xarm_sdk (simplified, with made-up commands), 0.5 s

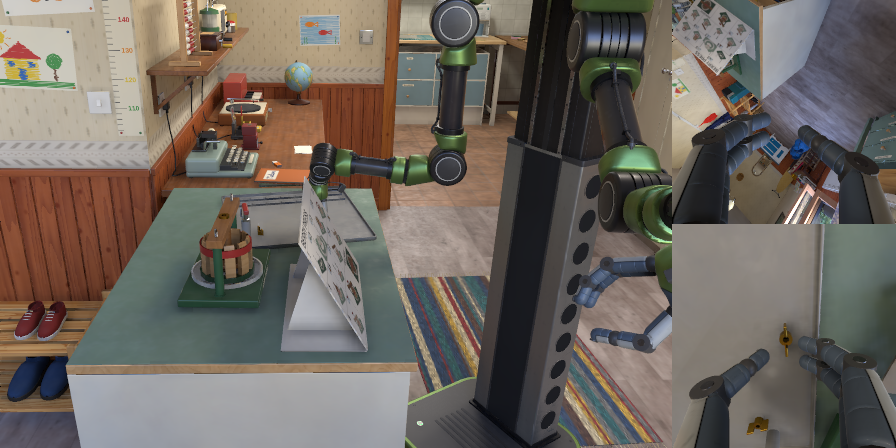R 331 -478 53, 0 0 -100, 29 96 0, 32, tips 0 -25 146, 12 24 147, -12 24 147. L 570 630 393, 38 -66 -64, 30 75 -59, 30, tips 0 24 145, 12 -23 147, -12 -23 147. Base. Camera 1192 1013 790, -49 -78 -39, -85 52 2
right.set_servo_cartesian([331.0, -477.7, 52.8, 180.0, 0.2, 163.3])
right.set_gripper_position(213)
right.move_thumb(0.0, -24.9, 145.8)
right.move_index(11.5, 23.7, 146.8)
right.move_middle(-11.5, 24.0, 146.9)
left.set_servo_cartesian([570.2, 630.2, 392.9, -137.4, 29.2, -178.0])
left.set_gripper_position(200)
left.move_thumb(0.0, 24.1, 145.0)
left.move_index(11.5, -22.6, 146.5)
left.move_middle(-11.5, -22.8, 146.5)
base.move(0.0, 0.0, 0.0)

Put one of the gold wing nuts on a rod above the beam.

right.set_servo_cartesian([328.4, -477.6, 43.8, 180.0, 0.0, 162.2])
right.set_gripper_position(214)
right.move_thumb(0.0, -25.1, 146.0)
right.move_index(11.5, 23.6, 146.9)
right.move_middle(-11.5, 23.3, 147.1)
left.set_servo_cartesian([570.2, 630.3, 392.9, -137.3, 29.1, -178.0])
left.set_gripper_position(201)
left.move_thumb(0.0, 24.2, 145.0)
left.move_index(11.5, -23.1, 146.4)
left.move_middle(-11.5, -22.5, 146.4)
base.move(0.1, -0.1, 0.0)
